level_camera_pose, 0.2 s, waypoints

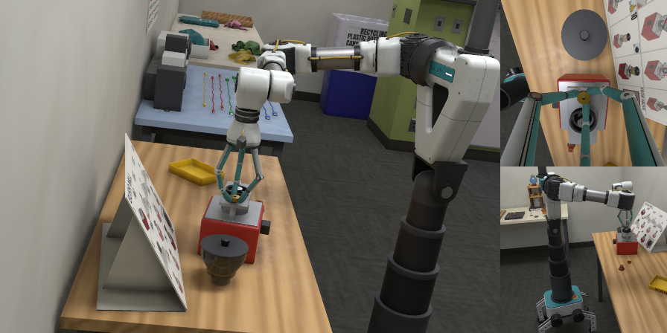R 48 602 1465, 0 100 0, -83 0 56, 21, tips 0 -16 198, 17 3 198, -11 12 199. Base. Camera 772, 5 33 94, 99 -14 0
R512651616500600500417500556021t500500500i500500500m500500500 B500500500

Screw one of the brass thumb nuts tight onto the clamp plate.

R512650616500600500437500578006t500517494i472497490m519477489
